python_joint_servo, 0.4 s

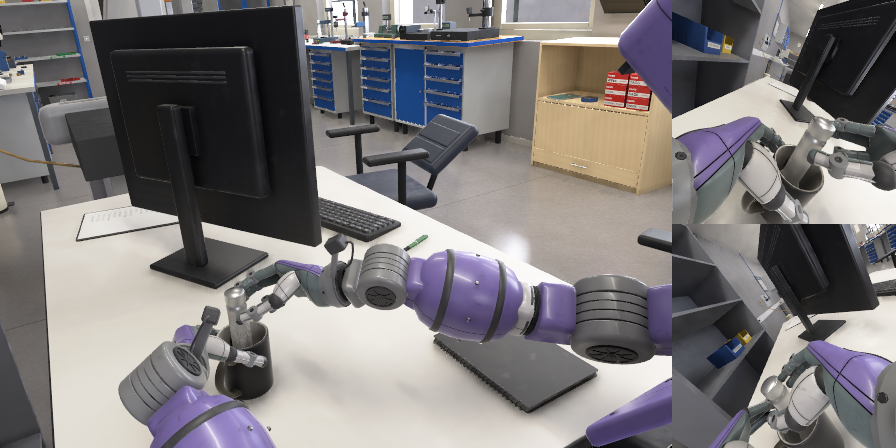R joints 104 -24 -49 43 16 -33 98, 686 329 143, 18 91 -37, 98 -19 0, 43, tips 15 18 124, 23 75 125, 6 76 125, -10 40 67. L joints 74 39 4 75 70 -66 29, 680 353 81, 30 -77 -57, -93 -37 0, 91, tips 15 7 124, 21 -99 126, 4 -100 125, -12 -101 122. Torso joints 259. Camera 17 505 545, 82 -42 -38, -48 -88 -7
right.servo_j([1.807, -0.413, -0.850, 0.755, 0.285, -0.576, 1.702])
right.gripper.move(0.043)
right.move_thumb(0.015, 0.018, 0.124)
right.move_index(0.023, 0.075, 0.125)
right.move_middle(0.006, 0.076, 0.125)
right.move_ring(-0.010, 0.040, 0.067)
left.servo_j([1.288, 0.682, 0.069, 1.301, 1.218, -1.158, 0.499])
left.gripper.move(0.091)
left.move_thumb(0.015, 0.007, 0.124)
left.move_index(0.021, -0.099, 0.126)
left.move_middle(0.004, -0.100, 0.125)
left.move_ring(-0.012, -0.101, 0.122)
torso.move(0.259)

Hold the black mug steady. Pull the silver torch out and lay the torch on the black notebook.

right.servo_j([1.844, -0.408, -0.926, 0.713, 0.327, -0.543, 1.758])
right.gripper.move(0.029)
right.move_thumb(0.015, 0.024, 0.124)
right.move_index(0.023, 0.067, 0.125)
right.move_middle(0.006, 0.067, 0.125)
right.move_ring(-0.010, 0.040, 0.066)
left.servo_j([1.283, 0.671, 0.064, 1.303, 1.210, -1.146, 0.500])
left.gripper.move(0.074)
left.move_thumb(0.015, -0.004, 0.124)
left.move_index(0.021, -0.091, 0.125)
left.move_middle(0.004, -0.092, 0.125)
left.move_ring(-0.012, -0.092, 0.122)
